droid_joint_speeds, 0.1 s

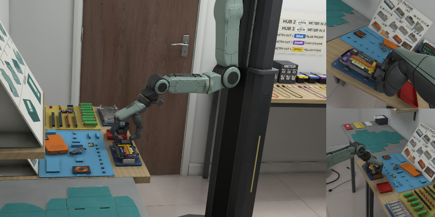R joints 1 -15 107 -6 -55 21, 486 -1 36, 4 11 -99, 95 -31 0, 11, tips 22 35 128, 24 78 131, 7 52 89, -13 48 80. Torso joints 777. Camera 1319 1510 705, -53 -80 -29, -85 53 9

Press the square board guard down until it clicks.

[0.03, 0.01, -0.10, 0.06, 0.09, -0.03, 0.90, 0.000, 0.000, 0.000, 0.000, 0.000, 0.000, 0.000, 0.000, 0.000, 0.000, 0.000, 0.000, 0.000]
